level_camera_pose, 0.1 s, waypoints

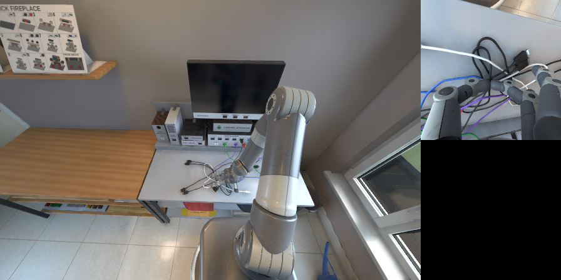R 107 883 434, -22 96 17, -97 -21 -7, 0, tips 0 -12 159, 30 94 176, 0 8 162, -30 94 176. Base. Camera 920, 0 74 68, 100 0 0
R527721358478596517403479493000t500500500i500500500m500500500r500500500 B500500500

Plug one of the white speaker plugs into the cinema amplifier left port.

R531721358477596516403478493001t500510493i500501500m500483489r500501500 B501500500
